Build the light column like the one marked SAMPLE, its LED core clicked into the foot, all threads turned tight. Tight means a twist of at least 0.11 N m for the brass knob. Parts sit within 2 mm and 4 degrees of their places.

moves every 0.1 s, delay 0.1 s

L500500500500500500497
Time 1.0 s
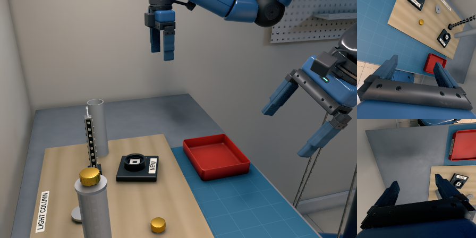C526 R489567492500600500542500409094e565533495 L549571377450586512457464583094e650542399

R501499499 L496499500499500500500
R502499498499500502500 L490498501498499500489
R503499497499501503500 L479497501496498499500
R505498495498501504500 L468495501493497499478
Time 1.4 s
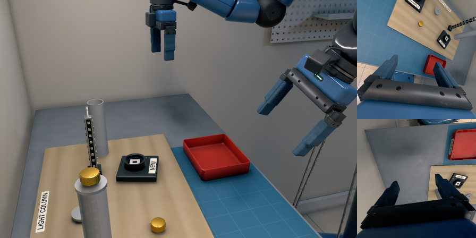C526 R490567491498600499542500409094e566534495 L546571377450586509456466583094e648542398

R507497492497501506500 L458493502491496499500
R509497491497501508500 L452492503490496499467
R510496489496502510500 L449492503489496499500
R511496488496502510500 L449491503489496499485
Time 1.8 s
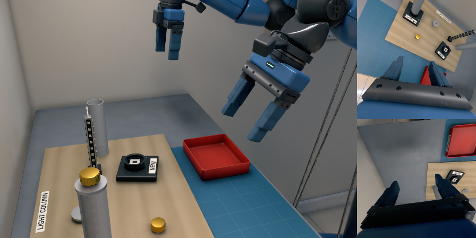C526 R493565488488599495540501408094e573537495 L526568378452588494451479585061e633540395

R512496488496502510500 L452491503490496499500
R512495488495502511500 L454491502490496499494
R511495488495502510500 L460493502491496499500
R510495489496502509500 L468494502493497499500
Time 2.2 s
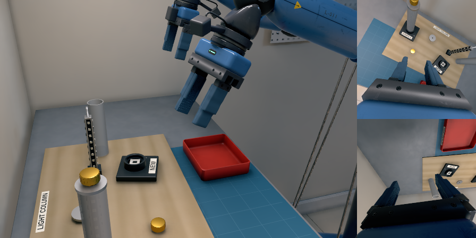C526 R498563482471595489537501407094e586540495 L505564379455586477445494584046e611534396

R509496490497501508500 L477496501495498500500
R508497492497501507500 L486497500497499500500
R507497494497501506500 L493498500498499500500
R505497495498501505500 L498498500499500500497
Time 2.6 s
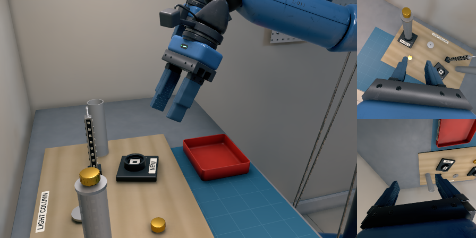C526 R502562478460591485535500406094e596542496 L496563379457585470443500582046e600528398

R504498496
R503499497499500502500 L501500500500500500497
hold
R500500500
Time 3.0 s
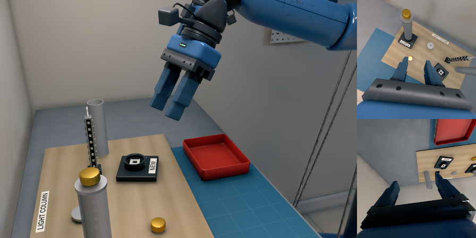C526 R504561477456588484534500406094e601542496 L496563379457585469443500582043e600527398

L500500500
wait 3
B501500499
B505501490
B512503476
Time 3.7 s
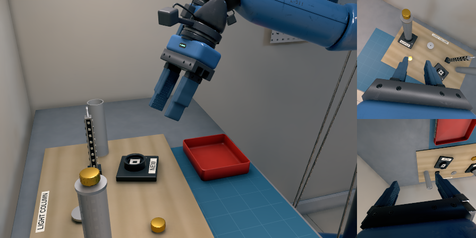C526 R503561477456588484534500406094e601542496 L495563380457585469443500582043e599527398

B519505461
B525507449
B529507442
B530507440
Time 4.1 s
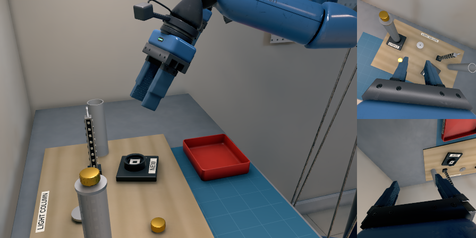C526 R501561488454588489523500403094e600542496 L482562392453585474453500588043e587527399

B528506443
B524506450
B519505461
B512503476
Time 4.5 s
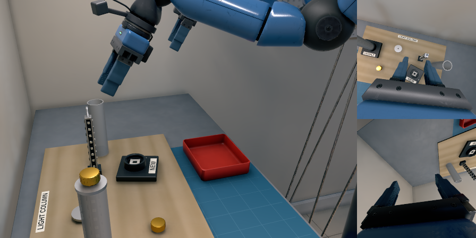C526 R497561504454588497506500400094e597542495 L462563413450585483469501595043e568527402

B504501491
hold
hold
hold
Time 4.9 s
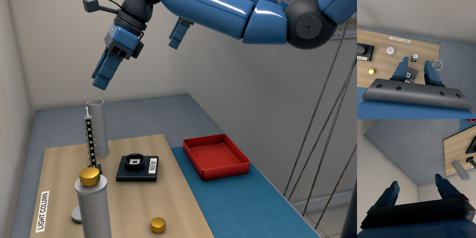C526 R497561509453588499502500400094e596542495 L458563420449585485473501596043e563527403

hold
hold
hold
hold
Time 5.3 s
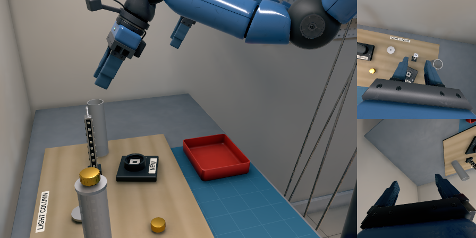C526 R498561509453588499502500400094e596542495 L459563419449585485473500596043e563527403

hold
hold
R501500500 L501500500
R500506500e500506500 L500506500e500506500
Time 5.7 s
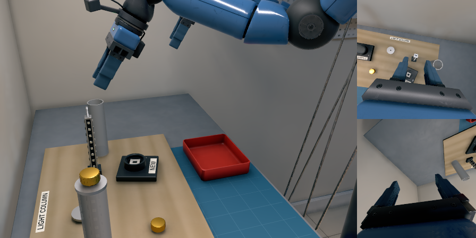C526 R497561509453588499502500400094e596542495 L458563419449585485473500596043e563527403

R500514500e500514500 L500514500e500514500
R500521500e501519500 L500521500e500520500
R499523500e501520500 L499523500e500520500
R500522500e501520500 L500522500e500520500
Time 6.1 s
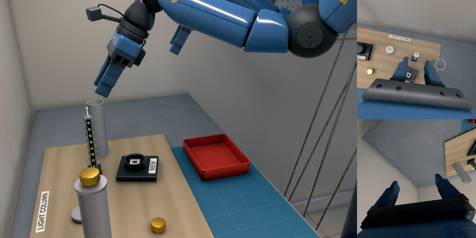C526 R498567509453588499502500400094e597547495 L458569419449585485473501596043e563533403

R501517500e499520500 L500517500e500520500
R501510500e498517500 L501510500e499516500
hold
hold
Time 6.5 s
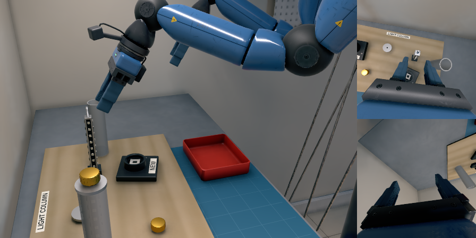C526 R498575509453588499502500400094e597556495 L458577419449585485473501596043e563541403

L500500500
hold
hold
L498504499
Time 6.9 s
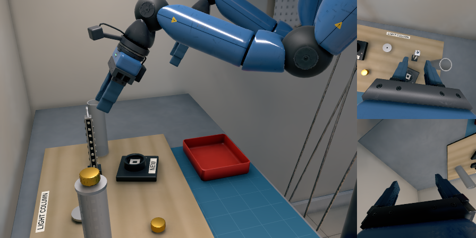C526 R498575509453588499502500400094e596556495 L458577419449585485473500596043e563541403

L494509498
L490516497
L488521497
L486522496
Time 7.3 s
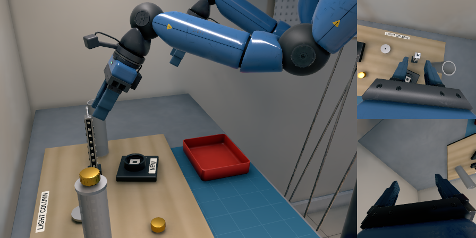C526 R498575509453588499502500400094e596556495 L455582418449585485473501596043e561540403

L486522496
L487522497
L489520497
L491514497
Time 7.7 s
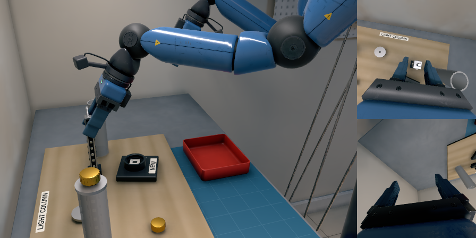C526 R497575509453588499502500400094e596556495 L449592417449585485473501596043e556537403

L495509498
hold
L500501500
hold
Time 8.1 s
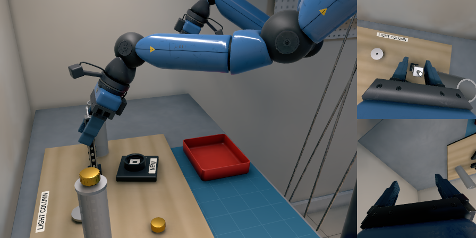C526 R497575509453588499502500400094e596556495 L447596416449585485473500596043e553534404

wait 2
L500500500501500500460
L500500500501500500460
L501499500500500500460
L501499500
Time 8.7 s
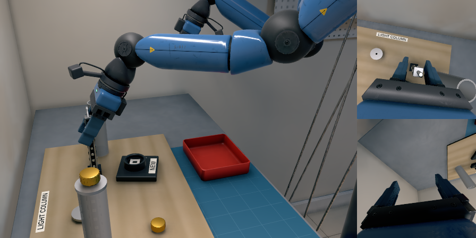C526 R497575509453588499502500400094e596556495 L447596416449585486473500596043e553534403

L500500500500500500461
L500500500
hold
hold
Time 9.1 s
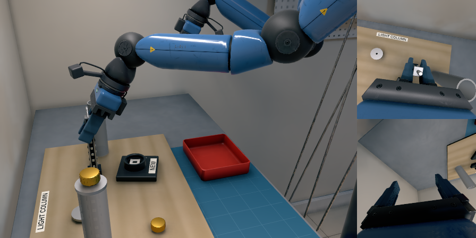C526 R498575509453588499502500400094e596556495 L447596416449585486473500596019e553534403

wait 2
L500494500
L500488500
L503478500500501500500
L509472501500503500500
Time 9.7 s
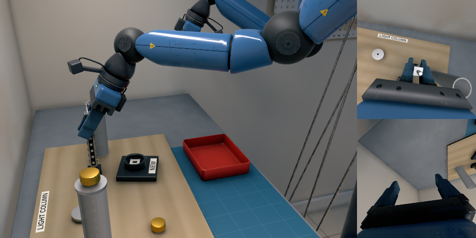C526 R497575509453588499502500400094e596556495 L447592416449585486473500596019e553535403

L523475503500508500500
L537484505499512500500
L543490505499513500500
L541495505500513500500
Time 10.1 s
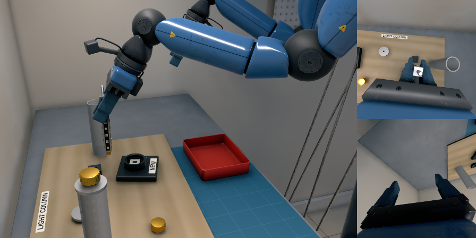C526 R497575509453588499502500400094e596556495 L459583418447585492486500599019e564542401

L531503504500510500500
L521511503500506500500
L510512502500503499500
L503509500
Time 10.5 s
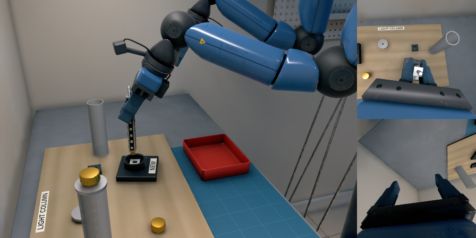C526 R498575509453588499502500400094e596556495 L471585419447585499499500600019e577549397

L500505500
hold
hold
hold
